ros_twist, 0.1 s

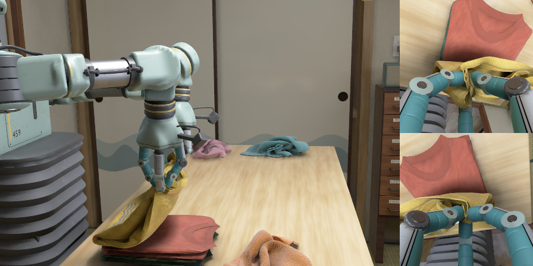R 529 -215 994, -7 14 -99, -76 -65 -4, 4, tips 0 -10 144, 8 5 143, -9 4 143. L 518 -73 995, -5 -15 -99, 80 -60 5, 8, tips 0 13 145, 10 -3 145, -9 -7 145. Base. Camera 796 -1118 1290, -20 96 -20, 98 19 -3

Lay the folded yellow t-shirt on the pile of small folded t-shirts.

right_twist: {linear: {x: 0.045, y: 0.003, z: -0.045}, angular: {x: -0.04, y: 0.02, z: 0.00}}
right_gripper: {position: 0.000}
right_thumb: {thumb_x: 0.000, thumb_y: 0.000, thumb_z: 0.000}
right_index: {index_x: 0.000, index_y: 0.000, index_z: 0.000}
right_middle: {middle_x: 0.000, middle_y: 0.000, middle_z: 0.000}
left_twist: {linear: {x: 0.049, y: 0.003, z: -0.052}, angular: {x: 0.00, y: 0.00, z: 0.00}}
left_gripper: {position: 0.000}
left_thumb: {thumb_x: 0.000, thumb_y: 0.000, thumb_z: 0.000}
left_index: {index_x: 0.000, index_y: 0.000, index_z: 0.000}
left_middle: {middle_x: 0.000, middle_y: 0.000, middle_z: 0.000}
cmd_vel: {linear: {x: 0.000, y: 0.000}, angular: {z: 0.00}}
